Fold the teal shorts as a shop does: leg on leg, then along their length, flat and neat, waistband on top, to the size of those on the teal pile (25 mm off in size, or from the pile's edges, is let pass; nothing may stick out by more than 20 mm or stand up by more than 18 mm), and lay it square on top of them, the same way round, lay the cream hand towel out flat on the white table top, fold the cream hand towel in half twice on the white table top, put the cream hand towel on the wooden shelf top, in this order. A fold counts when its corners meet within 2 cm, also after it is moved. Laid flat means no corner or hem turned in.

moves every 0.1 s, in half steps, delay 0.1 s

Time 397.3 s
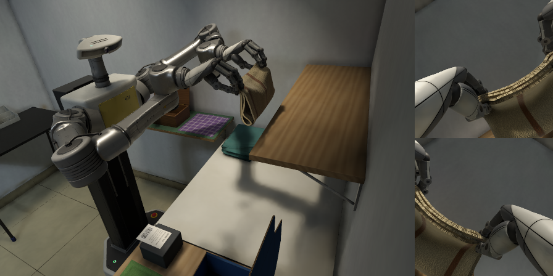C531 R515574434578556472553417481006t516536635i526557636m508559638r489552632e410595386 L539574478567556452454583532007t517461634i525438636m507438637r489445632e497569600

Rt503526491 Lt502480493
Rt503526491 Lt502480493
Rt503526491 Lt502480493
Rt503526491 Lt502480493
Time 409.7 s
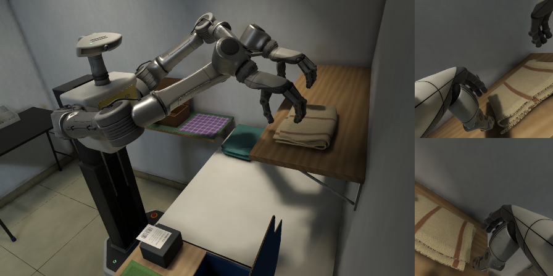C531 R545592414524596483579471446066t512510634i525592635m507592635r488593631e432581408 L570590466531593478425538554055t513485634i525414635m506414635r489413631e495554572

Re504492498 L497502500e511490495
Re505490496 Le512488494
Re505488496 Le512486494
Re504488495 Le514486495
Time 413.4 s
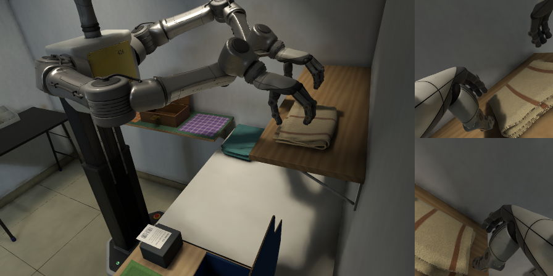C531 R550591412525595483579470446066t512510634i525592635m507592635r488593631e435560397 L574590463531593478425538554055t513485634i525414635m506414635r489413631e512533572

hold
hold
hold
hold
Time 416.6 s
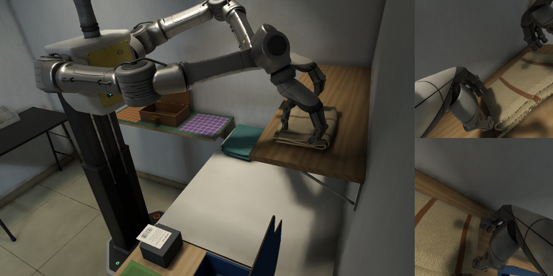C531 R555600409493600506575510434066t512510634i525592635m507592635r488593631e449557416 L575596462520597486421525557055t513485634i525414635m506414635r489413631e512530564

R495510496 L499510494
R494510498 L498510496
R494510498 L497512500
R493510500 L496512502
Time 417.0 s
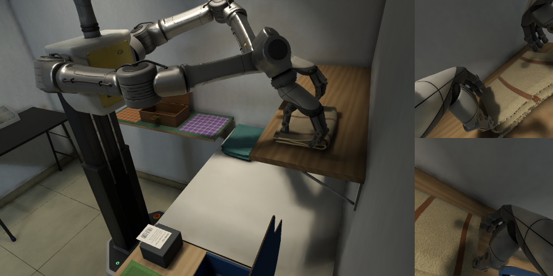C531 R555603408493600506575510434066t512510634i525592635m507592635r488593631e449559416 L575599460520597486421524557055t513485634i525414635m506414635r489413631e512532563

R494510501 L497512500
R494510501 L497514500e502512487
R496510502 L497514500e502512487
R496508499 L496512499e502512487
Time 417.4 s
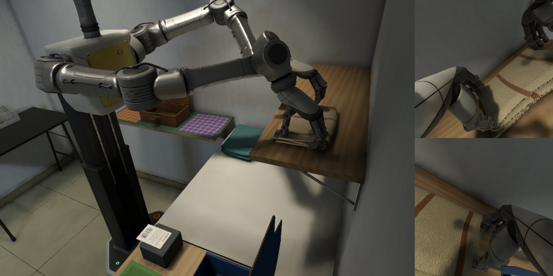C531 R555605408493600506575510434066t512510634i525592635m507592635r488593631e449560416 L576602461520597486421524557055t513485634i525414635m506414635r489413631e513534563

R494506501 L496510499
R494506501 L494508501
hold
R494502501 L496502499
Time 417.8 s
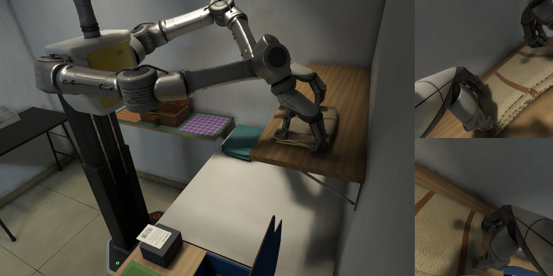C531 R555607408493600506575509434066t512510634i525592635m507592635r488593631e449561416 L576604461520597486421525557054t513484634i525414635m506414635r489413631e513535563

hold
R496502499
Rt500500499i499500500
Lt500502500
Rt500499499i499502500m500502500r500502500
R492502501502502501500t499495500i500506500m500505500r500505500
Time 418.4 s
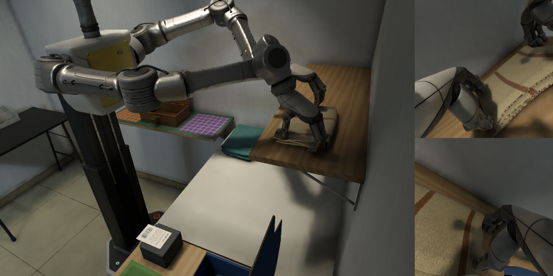C531 R555607408493600506575509434067t512509633i524592635m507592635r488593631e449562416 L575605461520597486421524557054t513484634i525414635m506414635r489413631e513536562

R490502503503502502500t499492500i500510500m500507500r500507500
R489500505502502501500t499492500i500510500
R491500506500502500500t499493500i500509500 Lt500502500
R492502504500502500500
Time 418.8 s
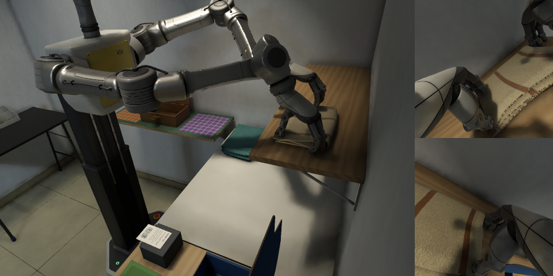C531 R554607409493599507574510433081t511502633i524599636m507599635r488599631e449562415 L575605461520597486421524557054t513484634i525414635m506414635r489413631e513536562

R493502503500502500500 Lt499503500
Rt500502500i500503499m500499500r500499500 L497502500
Rt501511501i500497500m500497500r500496500
Rt501520501i500491501m500495500
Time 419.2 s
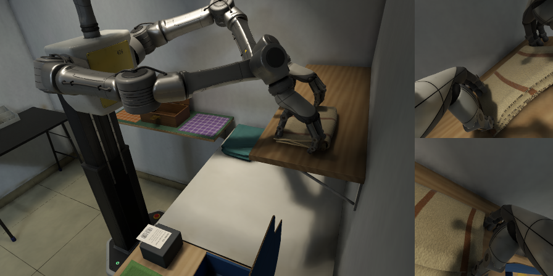C531 R554607409493600507573510432084t510500634i524602635m507599635r488599631e448562415 L575605461520597486421524557054t513484634i525414635m506414635r489413631e513536562

Rt501522500i500488501m500494500r500496500
Rt500512500i500491501r500496500 Lt499503501
Rt499504499i500493500m500495500r500494500
Rt499502499i500494499m500493500r500491500
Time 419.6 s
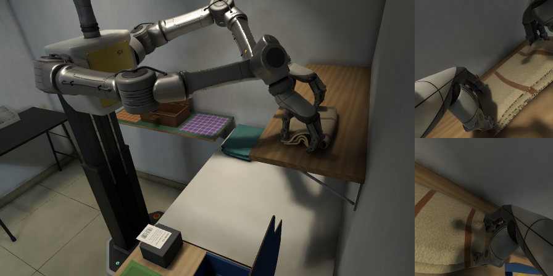C531 R554607409493600507573510432057t513519634i525593636m507593635r488594631e448562415 L575605461520597486421524557054t513484634i525414635m506414635r489413631e513536562

Rt499500499i500495499
Rt499500500m500496500r500493500
Ri500497500m500496500r500494500
Ri500498500
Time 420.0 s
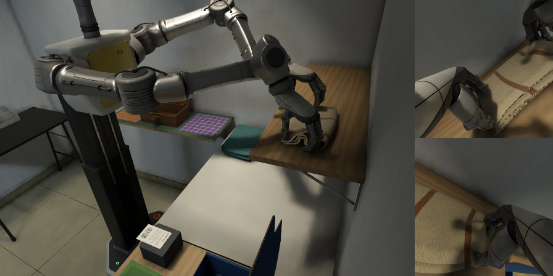C531 R554607409493600507573510432052t513519634i525589635m507586635r488584631e448562415 L575605461520597486421524557054t513484635i525414635m506414635r489413631e513536562

Lt499504500
R496496502i500498500m500499500r500498500
R496494502 Lt499504499
R496488502m500499500
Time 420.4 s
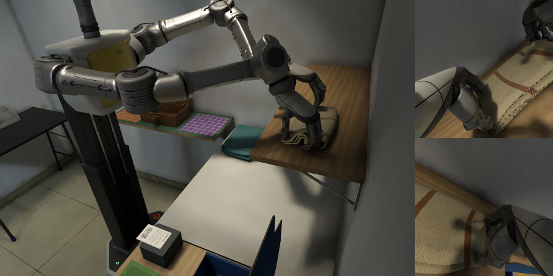C531 R554607409493599507573510432050t513519634i525587635m507583635r489581631e448562415 L575605461520597486421524557054t513484634i525414635m506414635r489413631e513535562

R494484501r500499500e508486516
R496480499i500499500
R494480501r500499500
R494480501m500499500
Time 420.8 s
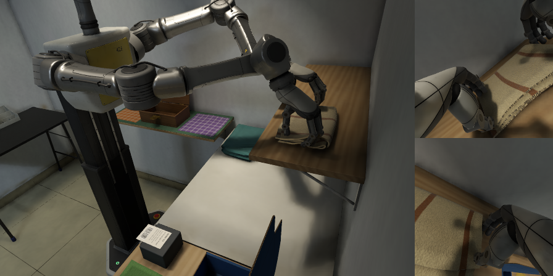C531 R554604409493599507573510432049t513519634i525586635m507582635r489579631e449559415 L575605461520597486421524557055t513485633i525414635m506414635r489413631e513535562

R497476500500502500500t499496500i500501500m500505500r500508500
R497480500t499492500i500505500m500508500r500512500
R497484500t498489500i500508500m500511500r500513500
R496486499t498489500i500510500m500511500r500512500 Lt500503501
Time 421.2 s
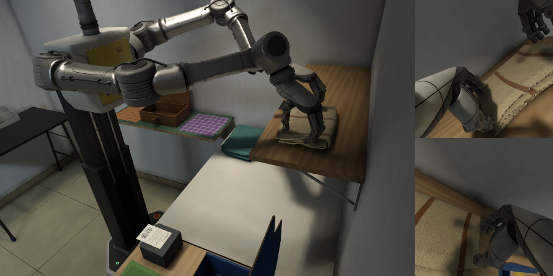C531 R554600409493599507572510432058t513514634i525589635m507588635r489588631e449557416 L575605461520597486421524557055t513485633i525414635m506414635r489413631e513535562

R496490499t499491500i500509500m500509500r500510500
R496494499m500506500
Lt500502501
hold
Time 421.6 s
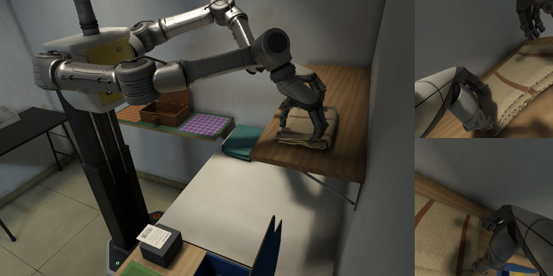C531 R555599409493599507572510432079t511503634i525599636m507599635r488600631e449556416 L575605461520597486421524557055t513485634i525414635m506414635r489413631e513535562

hold
R498500499
R500502497 Lt500503500
R502504497498500499500
R504504498 Lt500503499
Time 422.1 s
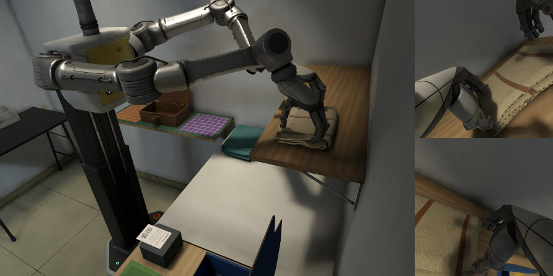C531 R555599408493599507572510432080t511503634i525599636m507599635r488600631e450556417 L575605461520597486421524557054t513484635i525414635m506414635r489413631e513535562

R505506496498500499500
R504508498
R501510498498502499500
R498510499
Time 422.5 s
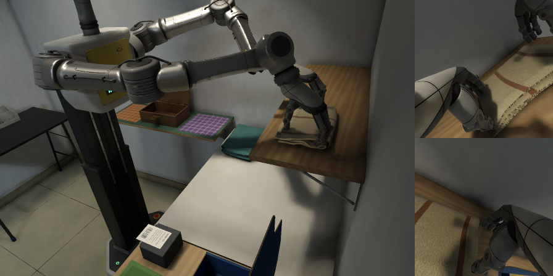C531 R557601408493600506572509432080t511503634i525599636m507599635r488600631e451557420 L575605461520597486421524557055t513485634i525414635m506414635r489413631e513535562

R496512499500500497500
R494512501
R494512501
R494512501
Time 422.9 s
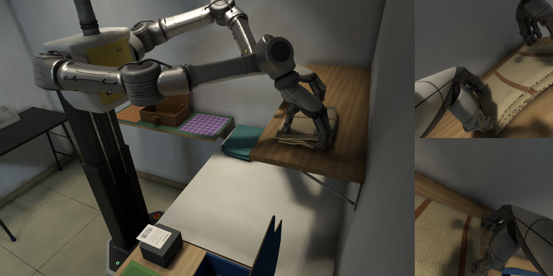C531 R558604407494600506572508431080t511503634i525599636m507599635r488600631e451559420 L575605461520597486421524557055t513485634i525414635m506414635r489413631e513535562

R494512501
R494510501 Lt500502501
R494508501
R494506501
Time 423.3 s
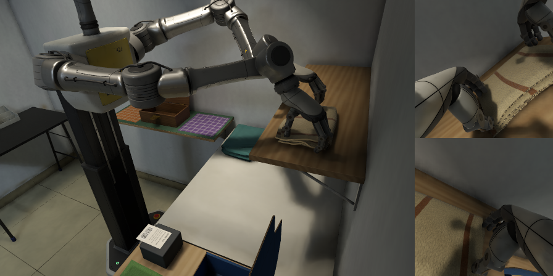C531 R558606408494600506572508431080t511503634i525599636m507599635r488600631e451560420 L575605461520597486421524557055t513485634i525414635m506414635r489413631e513535562

R494504501
hold
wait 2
Rt499492500
hold
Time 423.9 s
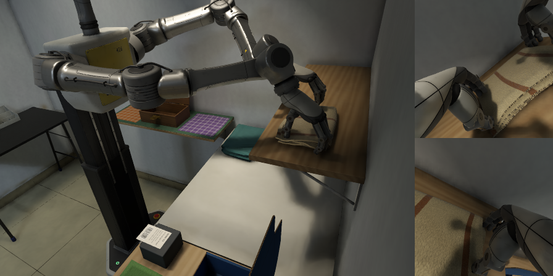C531 R558607408494600506572508431080t511503634i525600635m507599635r488600631e451561420 L575605461520597486421524557054t513484634i525414635m506414635r489413631e513535562

hold
hold
hold
Lt500503500
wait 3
Rt499492498
hold
